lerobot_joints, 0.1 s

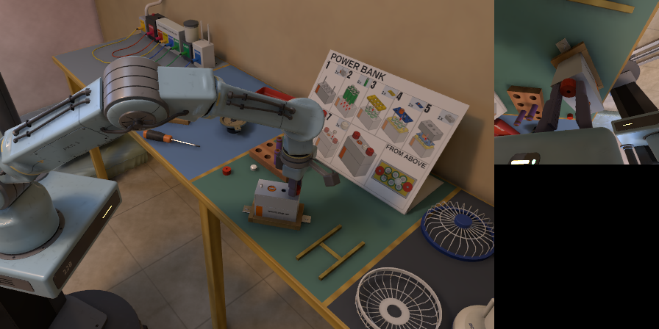R joints 0 53 35 73 -52 75 -147, 656 193 102, 0 0 -100, -27 -96 0, 21. Torso joints 500. Base. Camera 706 -487 725, -18 76 -63, 97 23 0
{"j1.pos": -0.1, "j2.pos": 53.1, "j3.pos": 34.9, "j4.pos": 72.7, "j5.pos": -51.8, "j6.pos": 74.8, "j7.pos": -147.3, "grip.pos": 30, "t1.pos": 500.3, "forward.pos": 0.0, "left.pos": 0.0, "turn_left.pos": 0.0}

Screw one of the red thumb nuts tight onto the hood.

{"j1.pos": -0.1, "j2.pos": 53.1, "j3.pos": 34.8, "j4.pos": 72.7, "j5.pos": -51.7, "j6.pos": 74.8, "j7.pos": -146.9, "grip.pos": 20, "t1.pos": 500.3, "forward.pos": 0.0, "left.pos": -0.1, "turn_left.pos": 0.0}
